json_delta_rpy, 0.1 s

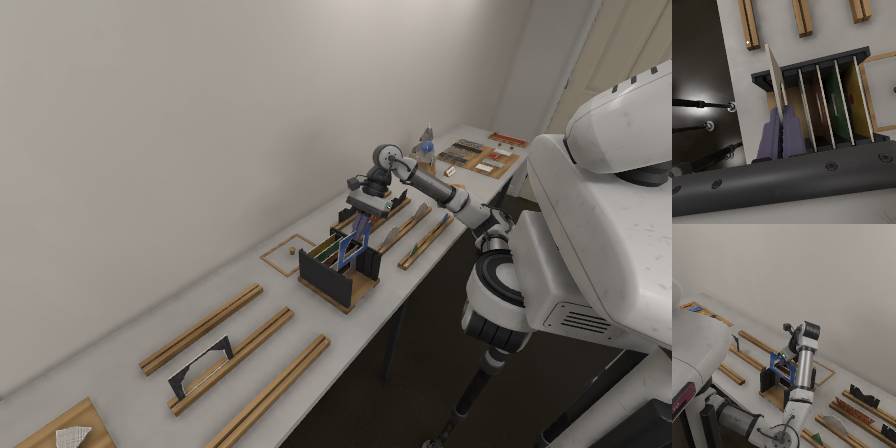R 553 -235 210, 21 46 -86, 91 -42 0, 2. Base. Camera 444 440 753, 19 -78 -60, -96 -26 3

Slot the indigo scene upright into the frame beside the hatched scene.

{"arm": {"position": {"x": 0.1, "y": -0.1, "z": -1.2}, "rotation": {"roll": -0.5, "pitch": 0.2, "yaw": 0.0}, "grip": 0.00}}
